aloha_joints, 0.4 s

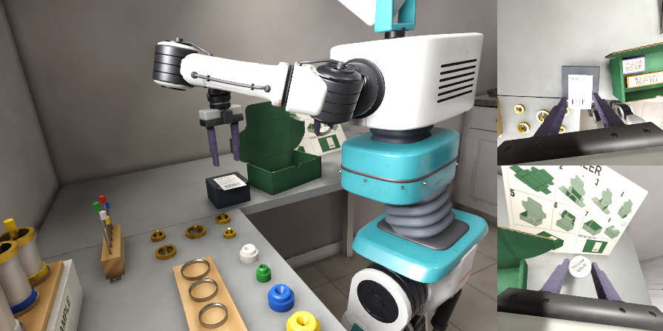R joints 106 40 -114 121 -121 96 -84, 498 -268 155, 50 -46 -74, -34 -88 32, 54. L joints 110 43 -110 97 -76 82 -134, 484 222 153, 0 0 -100, -7 -100 0, 64. Torso joints 398. Base. Camera -322 711 441, 77 -55 -32, -60 -79 -9
[1.917, 0.748, -1.921, 1.684, -1.332, 1.437, -2.338, 0.50, 1.859, 0.700, -1.987, 2.118, -2.119, 1.675, -1.461, 0.43, 0.398, 0.000, 0.000, 0.000]

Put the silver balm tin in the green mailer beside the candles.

[1.916, 0.749, -1.921, 1.685, -1.332, 1.437, -2.338, 0.50, 1.791, 0.455, -1.887, 2.102, -2.057, 1.727, -1.270, 0.41, 0.398, 0.000, 0.000, 0.000]
